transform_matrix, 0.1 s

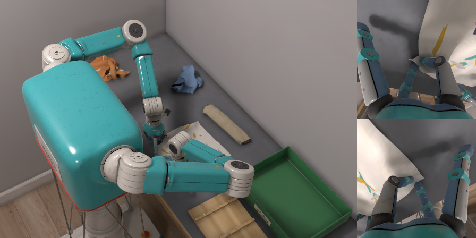R 287 -145 15, -1 2 -100, -100 -1 1, 6, tips 0 -16 123, 92 0 112, 0 4 126, -96 0 108. L 301 52 14, 0 -1 -100, 90 -44 1, 5, tips 0 17 122, 96 0 108, 0 -1 125, -92 0 112. Base. Camera -270 -937 1484, 37 53 -76, 83 -55 2
right matrix: 0.009 -1.000 -0.011 0.287 -1.000 -0.009 0.021 -0.145 -0.021 0.011 -1.000 0.015; gripper: 0.006; thumb: 0.000 -0.016 0.123; index: 0.092 0.000 0.112; middle: 0.000 0.004 0.126; ring: -0.096 0.000 0.108
left matrix: 0.441 0.898 0.004 0.301 0.897 -0.441 -0.008 0.052 -0.005 0.007 -1.000 0.014; gripper: 0.005; thumb: 0.000 0.017 0.122; index: 0.096 0.000 0.108; middle: 0.000 -0.001 0.125; ring: -0.092 0.000 0.112
base: 0.000 0.000 0.000

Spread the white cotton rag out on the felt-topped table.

right matrix: 0.006 -1.000 -0.009 0.291 -1.000 -0.007 0.020 -0.145 -0.020 0.008 -1.000 0.011; gripper: 0.000; thumb: 0.000 -0.009 0.120; index: 0.096 0.000 0.109; middle: 0.000 -0.009 0.117; ring: -0.095 0.000 0.110
left matrix: 0.441 0.898 0.004 0.305 0.898 -0.441 -0.009 0.051 -0.006 0.007 -1.000 0.010; gripper: 0.000; thumb: 0.000 0.011 0.119; index: 0.094 0.000 0.111; middle: 0.000 0.009 0.117; ring: -0.095 0.000 0.109
